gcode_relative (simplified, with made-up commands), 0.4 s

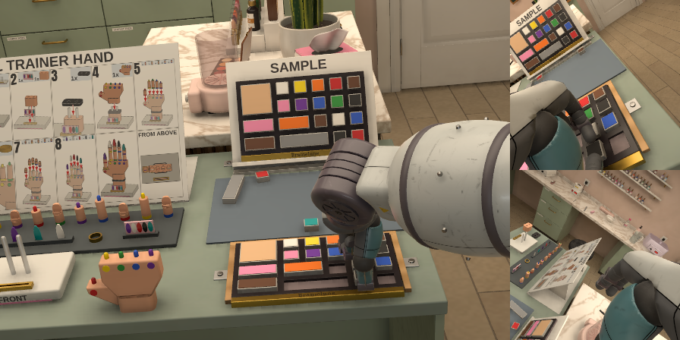R 647 -250 466, 0 0 -100, 100 0 0, 119, tips 21 -14 152, 30 130 154, 6 130 155. L 602 245 -21, -1 0 -100, -1 100 0, 8, tips 24 -36 134, 26 -75 135, 9 -54 83. Camera 718 1156 628, 2 -89 -45, -100 2 -10

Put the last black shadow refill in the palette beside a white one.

T1 G91 G1 X0.0 Y-0.1 Z0.0
T2 G91 G1 X0.1 Y-0.1 Z0.0 A0.0 B0.0 C0.0 S10.4
T2 M100 (thumb) -0.2 3.9 1.0
T2 M100 (index) -0.1 -4.6 1.1
